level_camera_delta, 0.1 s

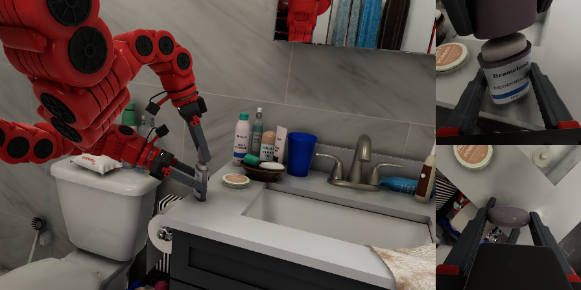R -14 300 932, 36 93 11, 31 -1 -95, 54. L -7 386 935, 93 37 -7, -7 0 -100, 53. Camera 1314, 2 29 96, 100 -8 0

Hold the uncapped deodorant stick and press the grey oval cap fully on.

R498503502500500501491 L500500500500500500490
